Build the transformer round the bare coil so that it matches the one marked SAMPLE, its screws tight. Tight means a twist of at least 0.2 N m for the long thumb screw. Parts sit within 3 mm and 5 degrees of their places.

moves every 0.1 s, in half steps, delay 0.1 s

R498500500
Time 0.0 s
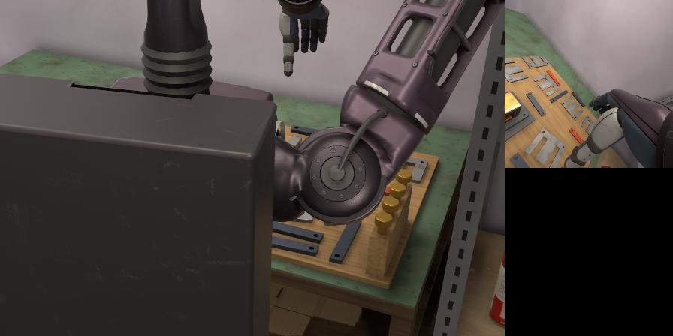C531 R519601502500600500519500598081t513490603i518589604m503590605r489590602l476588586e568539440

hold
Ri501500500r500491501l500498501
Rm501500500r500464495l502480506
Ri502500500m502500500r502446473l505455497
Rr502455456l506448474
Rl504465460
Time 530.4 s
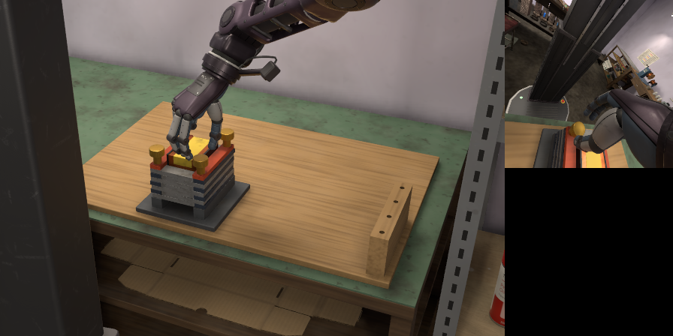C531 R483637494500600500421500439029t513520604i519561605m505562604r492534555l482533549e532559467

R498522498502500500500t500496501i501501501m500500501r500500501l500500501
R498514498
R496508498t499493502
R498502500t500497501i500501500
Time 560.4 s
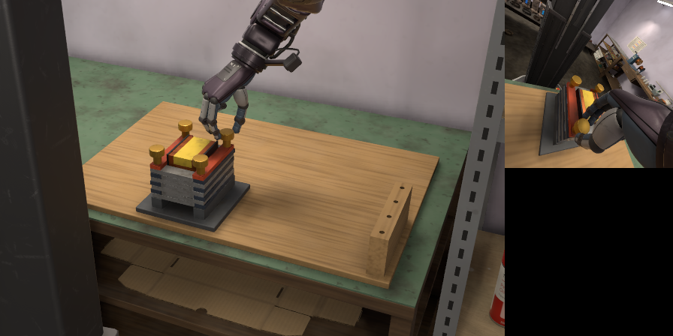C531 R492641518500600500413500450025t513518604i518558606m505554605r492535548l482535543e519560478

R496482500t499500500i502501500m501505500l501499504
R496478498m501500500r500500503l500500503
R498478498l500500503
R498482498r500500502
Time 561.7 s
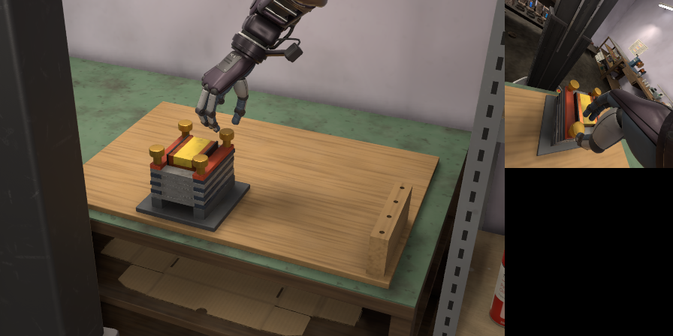C531 R492638518499600500416499446027t513521603i519560605m505562604r491534555l482533549e519559479

R498520498
R496514498t500492502r500500501
Rt500496501
Rt500499500
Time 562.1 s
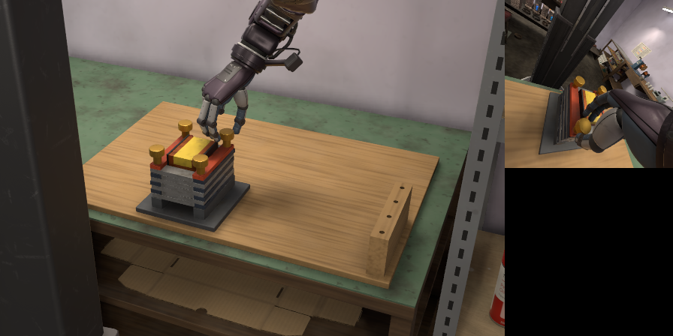C531 R492642517499600500417499444031t513518605i520561605m505561605r492534556l482533550e515561480

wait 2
Rt500505500i500496500m500495500
hold
Rt500505500m500495500
Rt499500500i500496500m500495500
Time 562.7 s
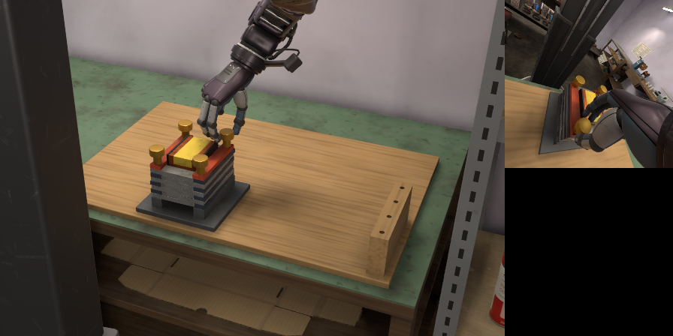C531 R492642518499600500417499444025t513520605i520558605m505557605r492534556l482533550e516560480

Rt500499500i500496500
hold
Rt501508499i499499500m500498499
Rt502520494i498494498m500493496r500500498l500500498
Rt503530489i498488496m499488494
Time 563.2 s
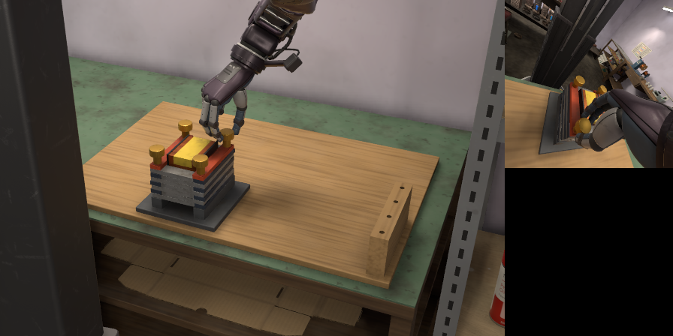C531 R492642518499600500417499444020t513521605i520555605m505553605r492534556l482533550e516560480

Rt503527490r500500497l501500498
Rl501500498
Rt503523492m500490496r500500498
Rt502521493i498490497m501492497r500500498l500500498
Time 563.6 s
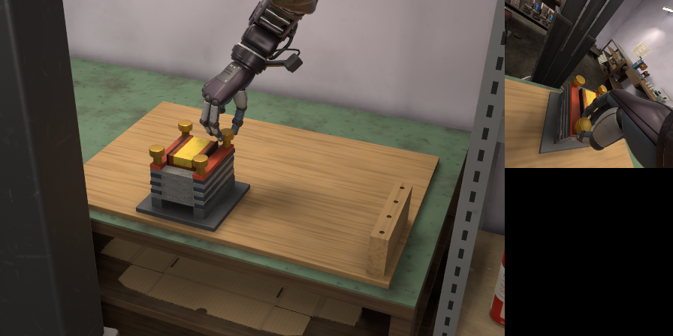C531 R492642518499600500417499444017t513523604i520554605m504551604r492534552l483533547e516560480

Rt502518494i499491497m501493497r500500498l500500498
Rt501516495i499494498m501494498r500500498
R498498496500504500500t501513496i499495499m500496499r500500498l500500498
R498498496500512500500t500512497r500500498
R498498496500514500500t500511497r500501498l500501498
Rm500496498
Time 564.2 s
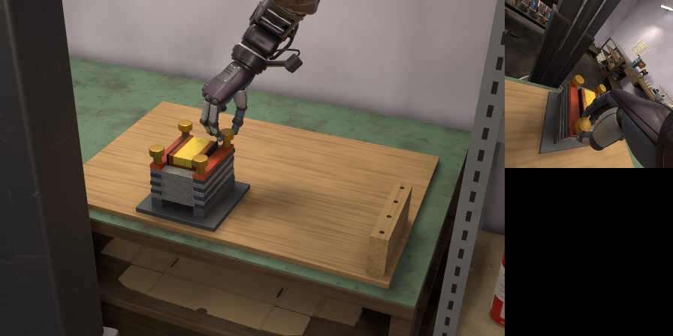C531 R493642518499600500415499447018t512523604i520555605m505552605r492534550l482533545e517560479

Rt502511497r500501499
Rr500501499l500501499
hold
Rt503519494i499492497m500493497r499501499l500501500
Rt505528489i498487495m500488495
Rt505529488
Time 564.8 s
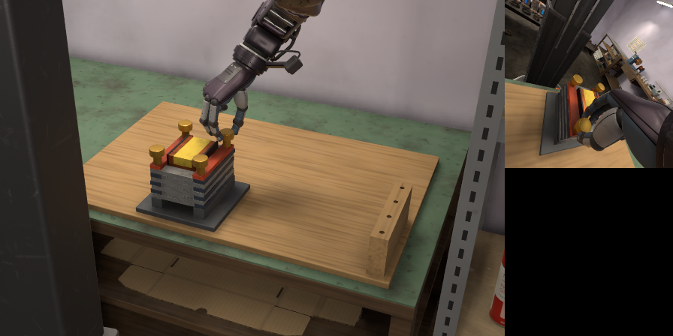C531 R492642518499600500413499450017t511523604i520554605m505552605r491535547l482535543e518561478

Rt505529488i498486495m500487494
hold
Rt505529488
hold
R498498498500504498500
R498498498500512498500e510494497
R498498496500512500500
R498498498500508500500
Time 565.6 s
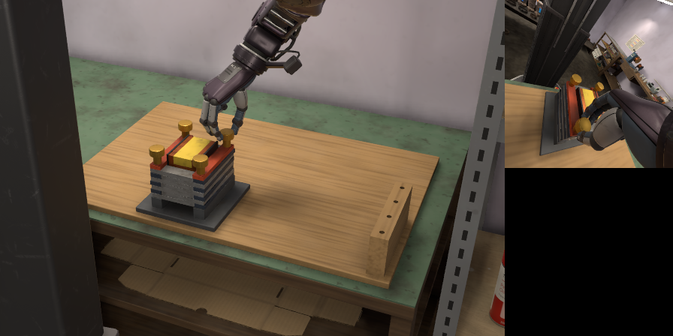C531 R492642518499600500411499454017t511523604i520553605m506552605r491535547l482535543e519560478

hold
hold
Rt508529488r500501499
hold
hold
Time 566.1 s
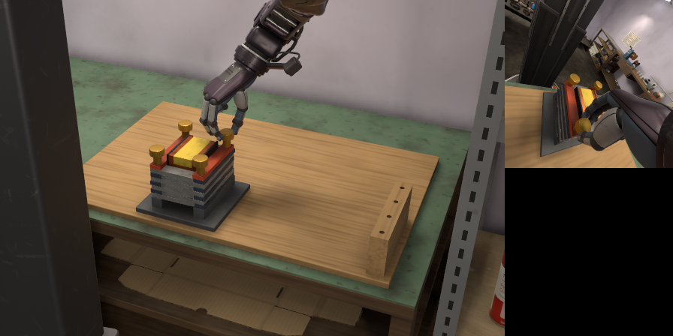C531 R492642518499600500410499457017t511523604i520553605m506552605r491536547l482535543e519560477

R498498496
hold
hold
R498498496500508498500
R496498496500514500500
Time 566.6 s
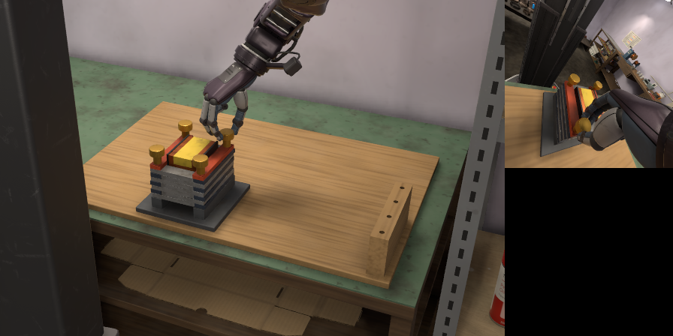C531 R492642518499600500410499457017t511523604i520553605m506552605r491536547l482535543e520560477

R498498496500510500500
Rt510530487i498488495m499486493
hold
hold
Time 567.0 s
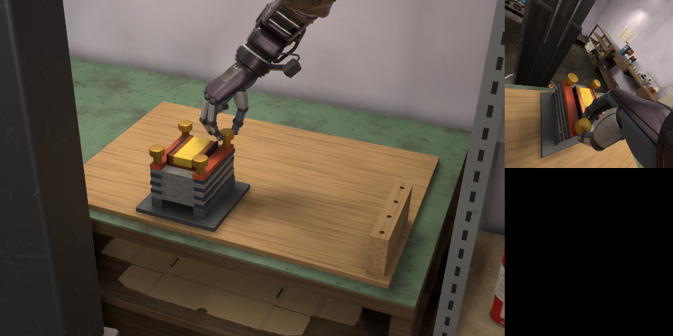C531 R492642518499600500407499462016t510523604i520553605m506552605r491536547l482535543e521560476

R498498496500510500500
R498498496500516500500
R498498496500512500500
hold
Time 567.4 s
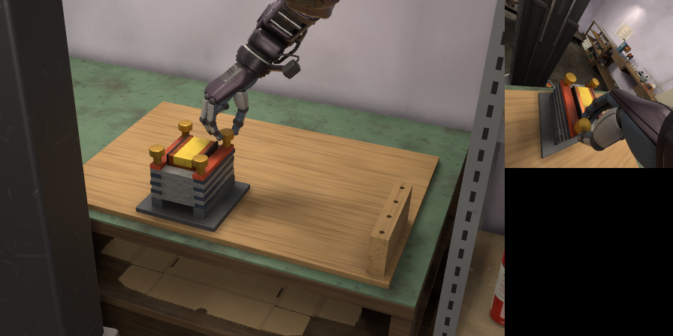C531 R493642518499600500405499468017t510523604i520553604m506552605r491536547l482535543e523560474

Rt511530487i498488496m498485493
hold
R496498496500502498500
R496498496500508498500
R496498496500514500500t512530486
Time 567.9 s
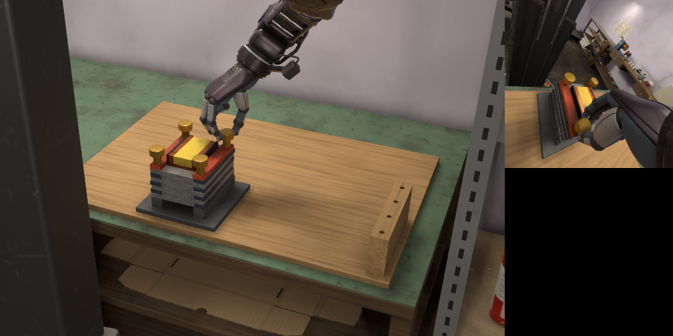C531 R493642518499600500405500469016t510523604i521552605m505552605r491536547l482535543e523560474

R496498496500512500500
hold
R496498496t513530487
hold
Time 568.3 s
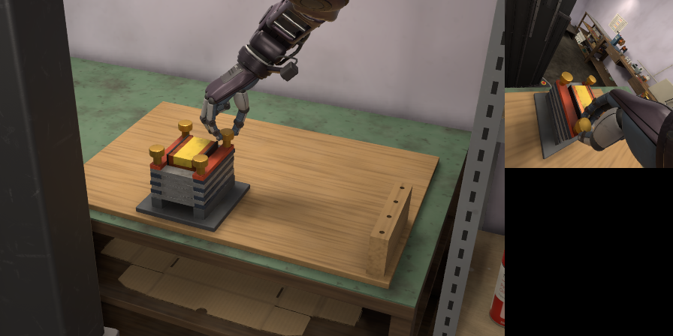C531 R493642518500600500403500475016t510524604i521553605m505552605r491536547l482535543e524560473

R496498496500502500500
R496498496500510500500
R496498496500516500500t514530486i496487495
hold
hold
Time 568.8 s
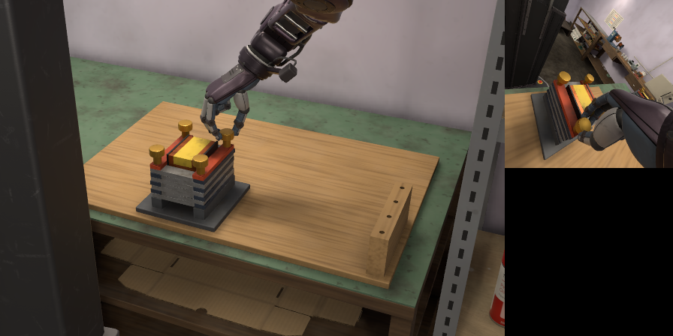C531 R493642518499600500402500482016t510524604i520553605m505552605r491536547l482535543e526560472

R496498496498510500500
R496498494498516500500
R496498492500512500500
R496498492500506500500
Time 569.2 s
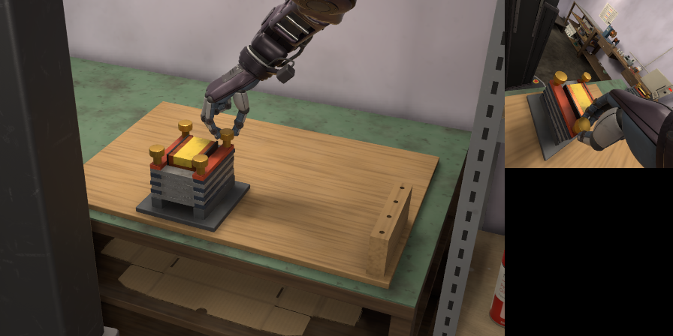C531 R492642518499600500401499489016t511524604i519553605m505550605r491536547l482535543e527560470

hold
hold
R496498492500508500500t515531486m499488494
R496498492500516500500
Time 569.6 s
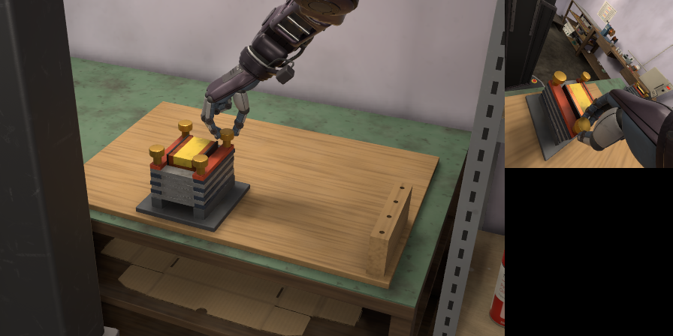C531 R493642518499600500400499491016t511524604i519553605m505550605r491536547l482535543e528560470

hold
Rm500490495
hold
hold
R496496492t508516495i499492498m501496498
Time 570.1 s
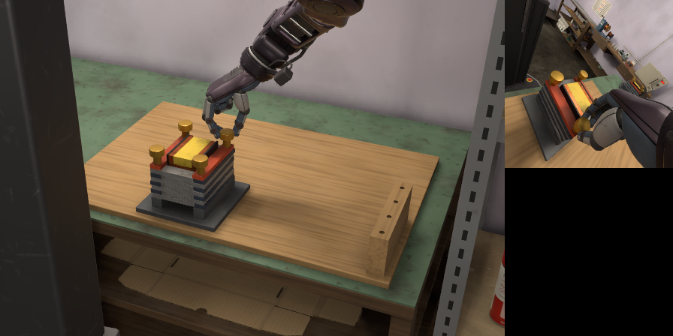C531 R493642518499600501400499496015t511524604i519554605m504549604r491536547l482535543e529560469

R496494492t500499500i500499500m500501500
Rt500498500i500502500m500502500
R496492492t500496500i500504500m499504500
R496492494t502491500i500511500m500512500r500500501l500500501e508490502
R498492498i500509500m501514500r500497503l500500503
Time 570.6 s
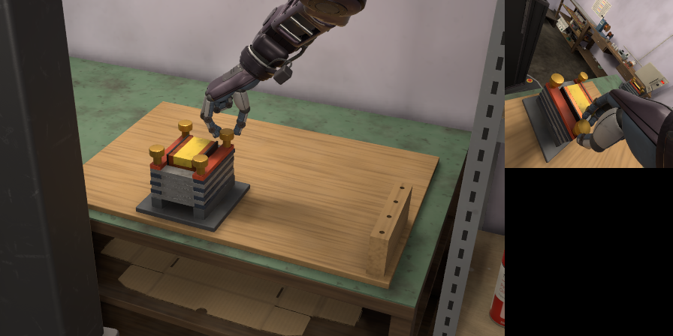C531 R492640517499600500400499496025t511518604i519558605m503555605r491536547l482535543e530559468

R498488502t502494500i500505500m502511500r500499504l500499503
R498482500t501499500m501504500r500499506l501498505
R498478500t501501500r500500505l501498503
R498478498t500502500m500499500r500499504
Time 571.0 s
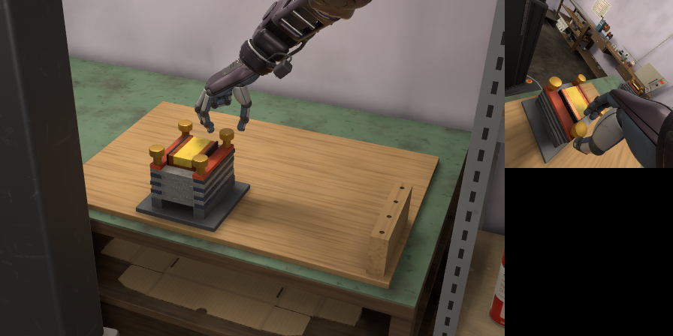C531 R492638517499600500400499496038t512513604i519564605m505565605r491535552l482534547e531558468

Rl500500501
Rt500501500l500500502
R498498500r500500501
R498498500
hold
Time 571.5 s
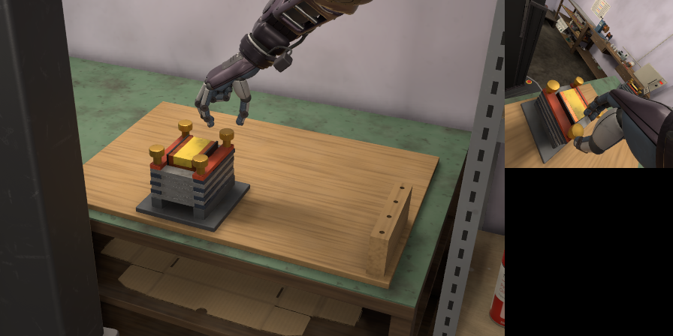C531 R492635517499600500400499496036t512515604i519563605m505564605r491534555l482533550e533556468

hold
R488496503500494498500
R475492509500486498500
R457490516500472500500
R443492521500462500500
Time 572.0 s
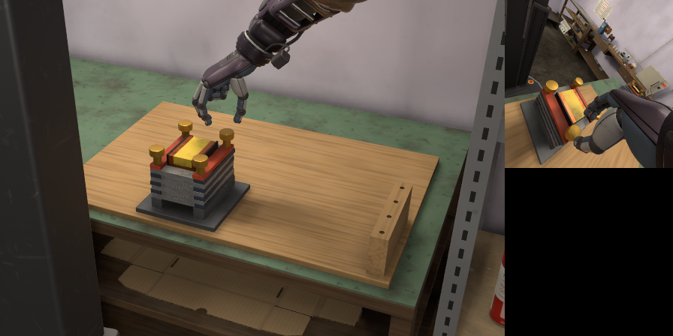C531 R490635518500600500400500492036t512515604i519563605m505564605r491534555l482533550e531556470

R434498526500456500500
R437502524500458500500
R449506519500466500500
R467508510500478498500
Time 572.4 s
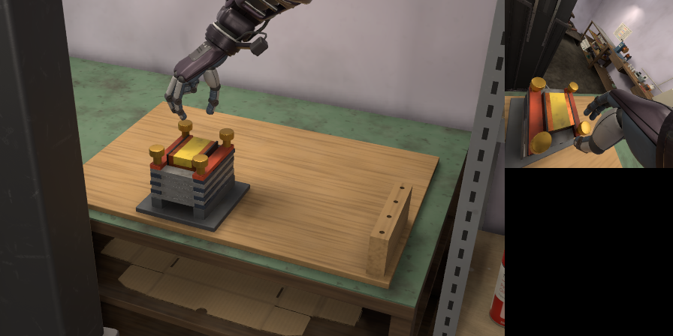C531 R478634523499600500407499462036t512515604i519563605m505564605r491534555l482533550e517558481

R484504503
hold
R500498500500500500500
hold
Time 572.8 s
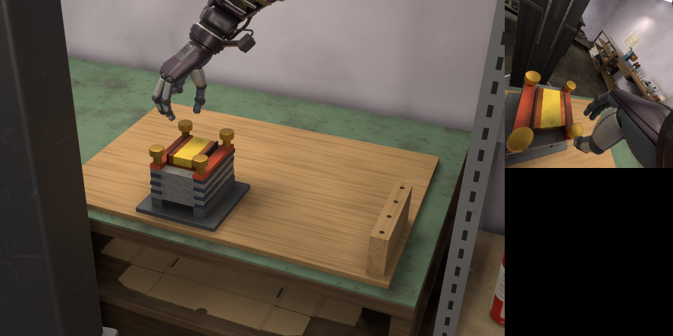C531 R474635525500600500412500453036t512515604i519563605m505564605r491534555l482533550e510558484

R496500500
hold
hold
hold
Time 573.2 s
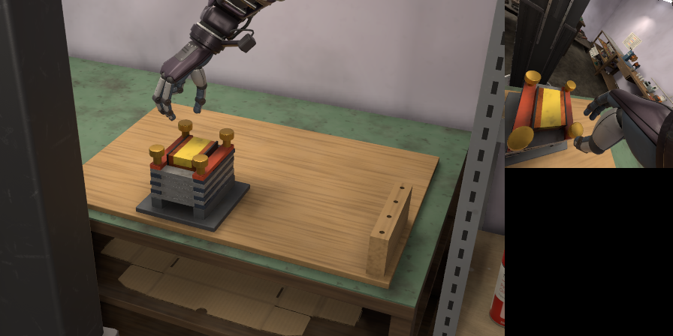C531 R474635525500600500412499453036t512515604i519563605m505564605r491534555l482533550e510559485

R498504498t500503500i500499500
R498512498t501511498i500495499m500496499r500500499l500500499
R496520498502500500500t500504500i500498500m501499500r501500500
R496526498t501512497i500494499m500494499r500500498l501500498
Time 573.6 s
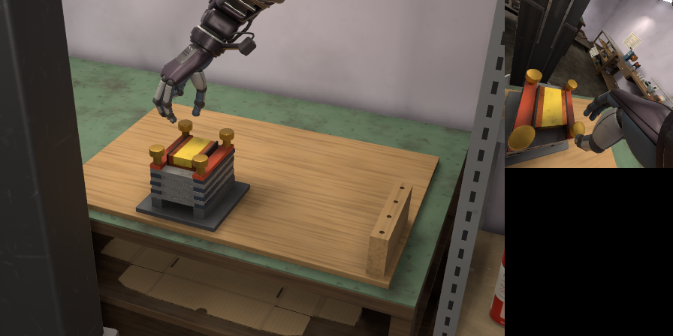C531 R474638525499600500412499453027t513522604i519560605m505562604r492534555l482533550e508560484

R498524498t500496501i501501501m500499501r500500501l501500500
R498516498
R496510496t499494501r500500501l500500501
Ri500501500
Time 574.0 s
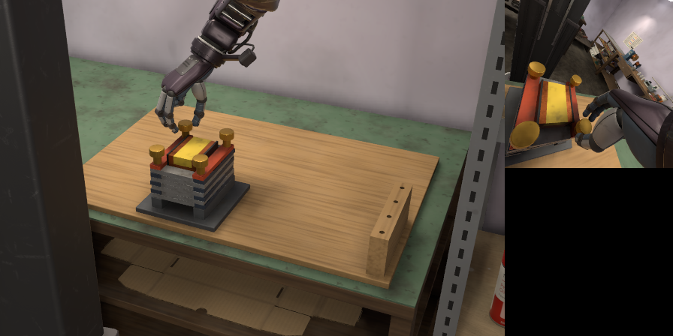C531 R474642525499600500412499453030t513518604i520561606m505561605r492534556l482533550e504562485

Rt500499500
hold
Rt500505500i500494500m500495500
Rt500505500
Rt500505500i500494500
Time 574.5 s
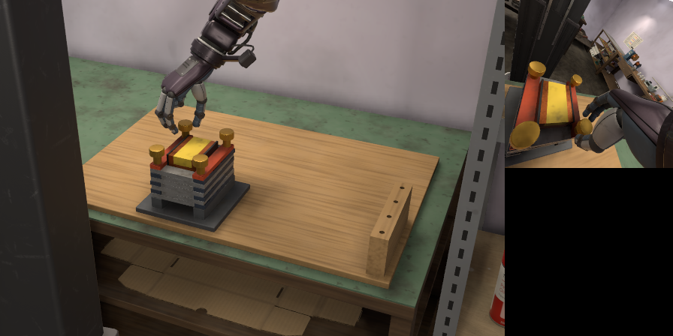C531 R474642525499600500412500453027t513519604i520559606m505559605r492534556l482533550e504562485

Rt500499500i500494500m500495500
Rt500499500i500494500m500495500
Ri500494500
Rt500502500i499498500m500499500
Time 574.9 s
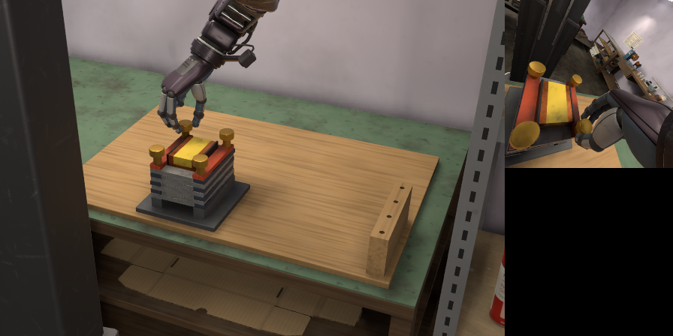C531 R474642525499600500412500453021t513519605i521552606m505553606r492534556l482533550e504562485

R498500500t501513497i499494497m500496497r500500499l500500499
Rt502524492i498489495m500491495r500500497l500500498
Rt503530488i497484493m500487493
Rt503528489i497485494l501500498
Ri497484494m499487494r500500498l501501498
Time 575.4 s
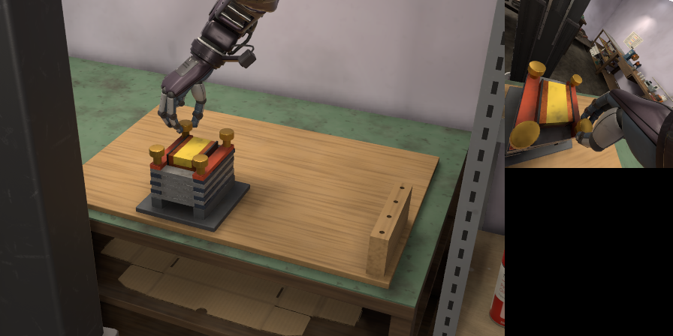C531 R474642525499600500412500453017t513522604i520551605m506552604r492534552l482533547e504562485

Rt502528489r500500498
Rr500500498l500500498
hold
Rr500500498l500500498
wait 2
R496500502r500501498l500501499
hold
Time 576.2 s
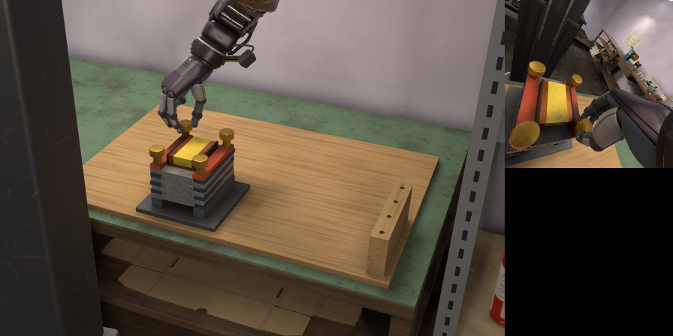C531 R474642525499600500412500453016t513522604i521551605m505552604r492534549l482534544e504562485

hold
R496500502500508500500
R496500502500514500500
R496498500500518500500m500488495r499501499l500501499
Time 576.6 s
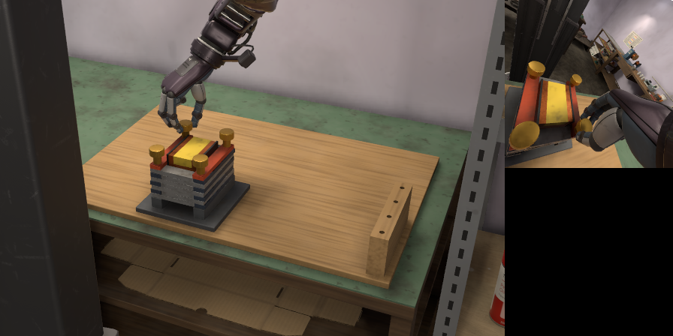C531 R474642525500600500410500457016t513522604i521551605m505552604r492534548l482535544e505562484

R496498500500520500500
R496498502500520500500e527496492
R496498502502518500500t504526490i496486494m499488495r500501499
R496500502502518500500t505528489i496485494m499487494
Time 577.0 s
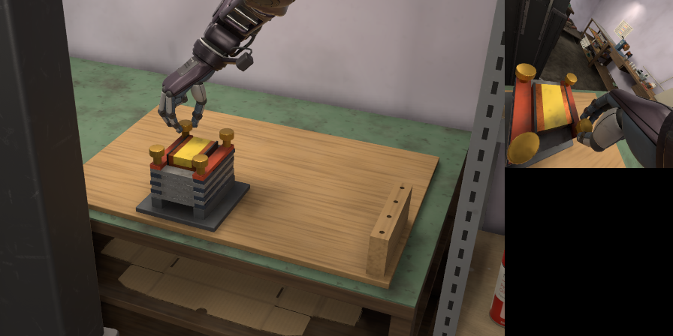C531 R474642525500600500405500469016t510522604i521550605m505552605r491535547l482536543e511562482

R496500502500518500500t506528489r500501500
R496498502500512500500t508528489
hold
hold
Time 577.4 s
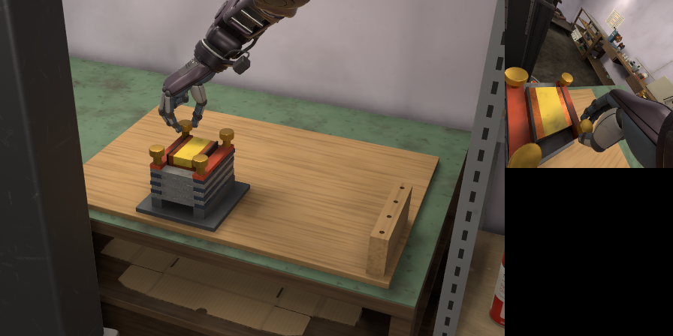C531 R474642524500600500402500478016t509522604i520550605m505552605r491536547l482536543e513562480

R496500504500510500500
R496500502500516500500t510529488
R496498502502512500500
hold
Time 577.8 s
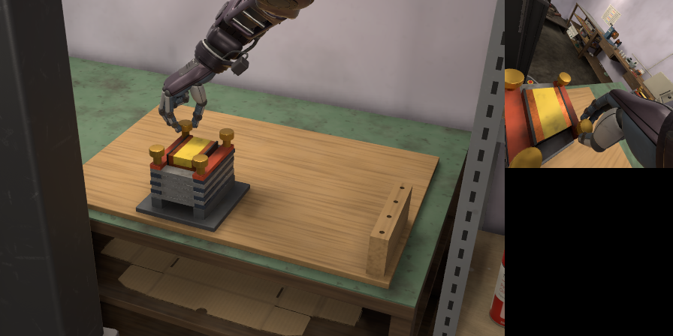C531 R474642524500600500401500485016t508523604i520550605m505552605r491536547l482536543e515562479

hold
R496500502500508500500t512529488
R496500502500514500500
R496498502500512500500
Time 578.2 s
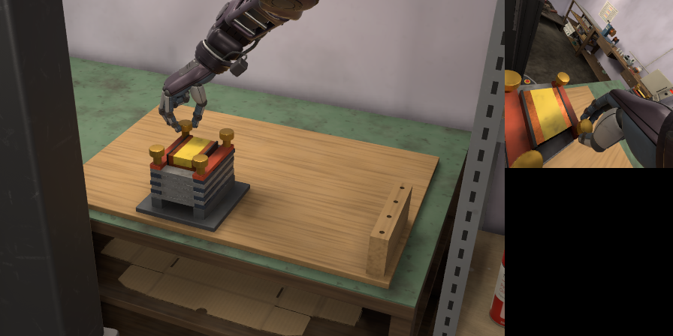C531 R474642525500600500401500489016t508522604i520550605m505552605r491536547l482536543e516562478

hold
Rt514529488
hold
hold
R496500502500510500500
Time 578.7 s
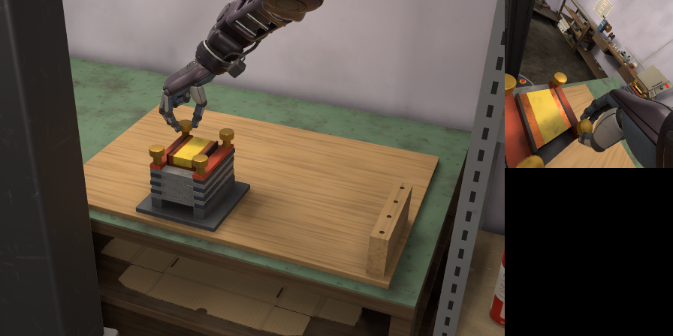C531 R474642525500600500400500492016t508522604i521550605m505552605r491536547l482536543e517562478

R496500502500516500500t515530487
R496498500502512500500
hold
R496500500t516530487i496484493
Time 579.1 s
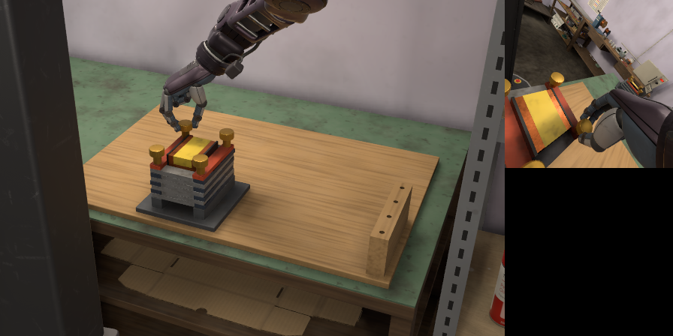C531 R474642525499600501400499499016t508522604i521550605m505552605r491536547l482536543e518562476

hold
hold
R498498500t512523492i497488495m500490496
R498496500t504508499i499496499m500497499
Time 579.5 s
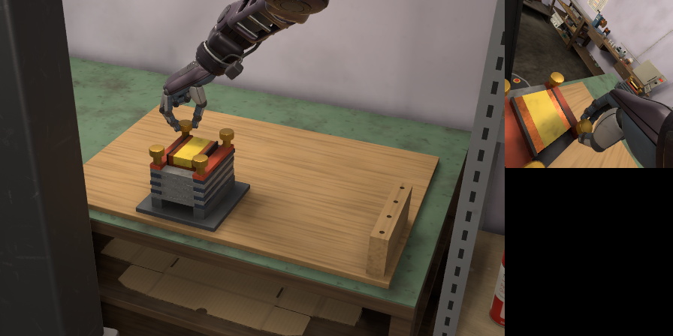C531 R474642525499600501400499499016t509522604i520550605m505551605r491536547l482536543e518562476

R498494502t496499500i501501500m500501500
Rt497497500i501503500m500503500
R498494500t498496499i500505500m500505500
R498492498t501492499i501513499m500511500r500498502l500499503
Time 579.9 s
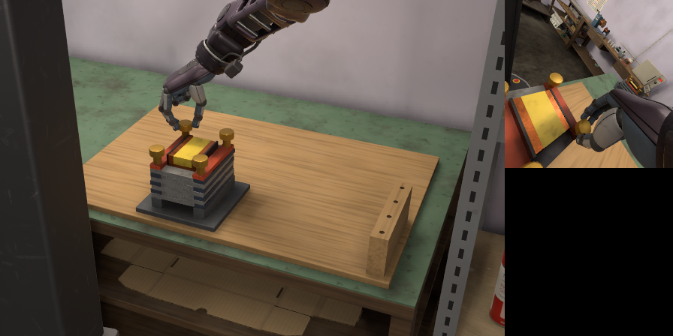C531 R474641525499600501400499500021t510519605i521552606m505553605r491536547l482536543e519562476

R498488498t502494500i499511500m500509500r500497503l501498504
R498482498t503498500r500498506l500499503
R498478498i499502500l500499504
R498480498r500500503
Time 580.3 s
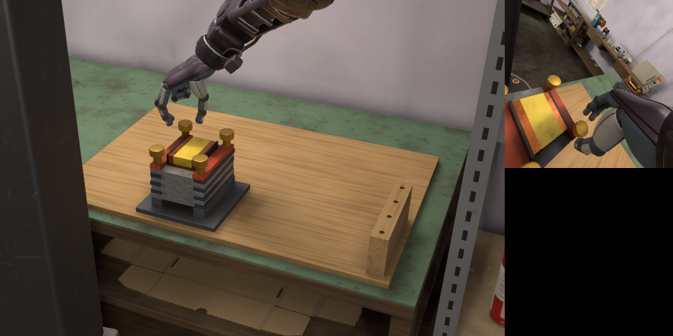C531 R474639525499600501400499500038t511513604i520564605m505563605r491534550l482534546e521561476

R498488498r500500502l500500501
Rr500500502l500500501
hold
hold
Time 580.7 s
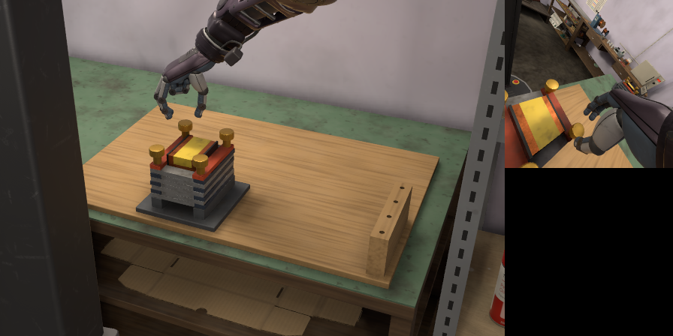C531 R474636525499600501400499500037t512514604i520564605m505563605r491534555l481534549e522559476

R493494488500492500500r500500501l501500501
R486490471500480498500e508488502
R479490449500464498500
R472494430498450500500l500499501
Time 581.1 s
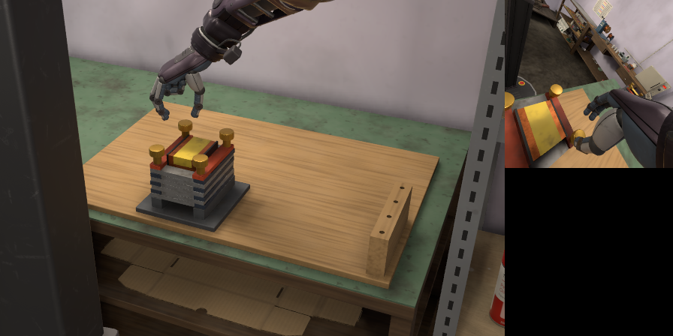C531 R471635519500600501401500485037t512514604i520564605m505563605r491534555l482534550e524558476

R467498420498442500500
R466502422500444500500
R473508440500456500500
R482510461498470500500
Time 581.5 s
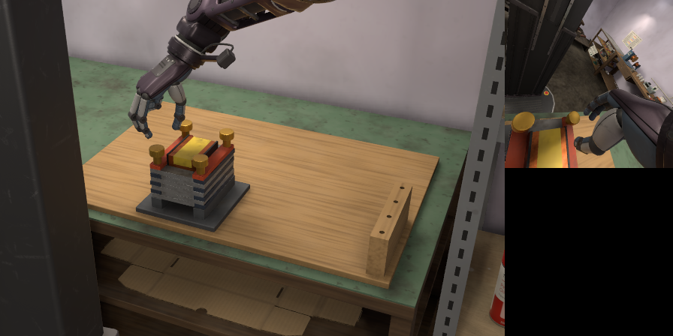C531 R465635504500600501414500450037t512514604i520564605m505563605r492533556l482533550e523559476

R489506479498486500500
R494502492500496500500
hold
hold
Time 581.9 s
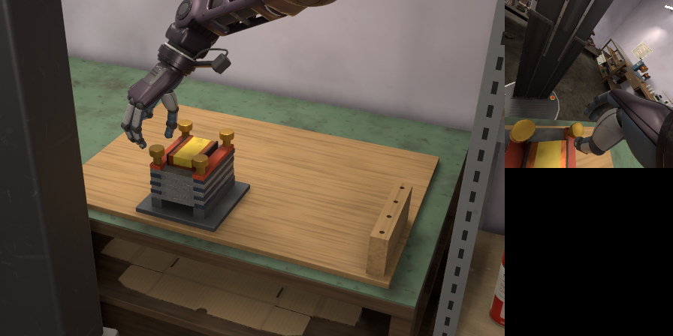C531 R465636502500600501417500444037t512514604i520564605m505563605r492533556l482533550e522560476

hold
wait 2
R498504500t501503500i500499500m500499500e498496506
R498510500t501512499i499494500m500495499r500500498l501500498
R498520500t501505500i500498500m500498500r500501500l501500500
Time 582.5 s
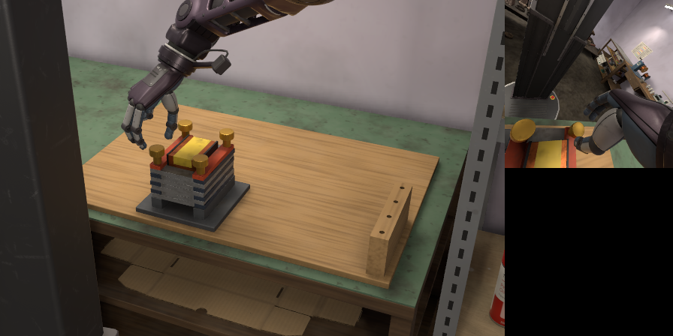C531 R464637502500600501417500444032t513517604i520562605m505562605r492533555l482533550e521559477

R500524500498500498500t501513498i499493499m500493499r500501498l500501498
R500520500t500496501i501501500m500501501r500500501l500500501
R498514500t500495501
R496508498t499493501
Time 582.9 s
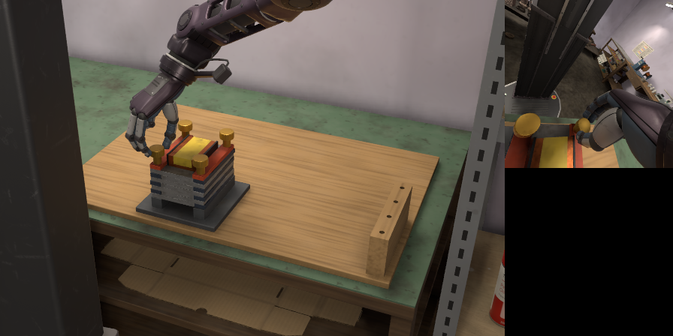C531 R465641502500600500417500444027t513520604i520560605m505560605r492534555l482533550e519562476

Rt500496500i500501500
Rt500499500
R500500500
hold
Rt500506500i500496500m500494500
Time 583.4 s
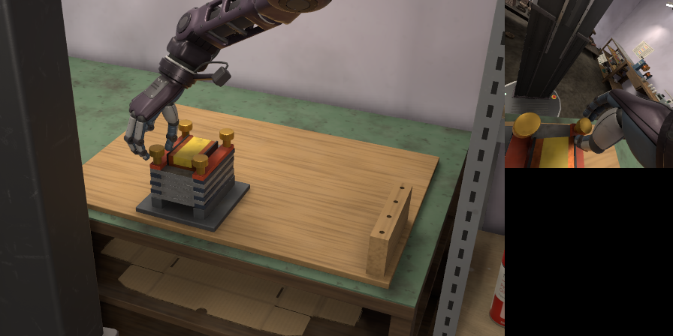C531 R465642502500600500417500444032t513517605i520561605m505561606r492534556l482533550e519562476

hold
Ri500496500m500494500
Rt500505500i500496500m500494500
Rt500499500i500496500m500494500
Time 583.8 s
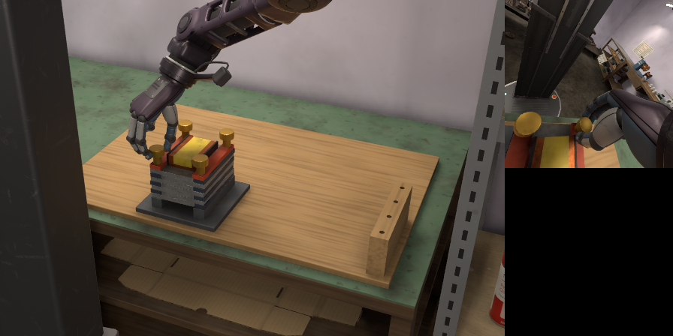C531 R465642502500600500417500444021t513522605i520556605m505555606r492534556l482533550e519562476

Rt500499500i500496500m500499499
Rt500507498i499498499m500496498
Rt502519494i499494498m500492496r500500498l500500498
Rt503529489i498489496m499487494
Rt503525490r500500497l501500498
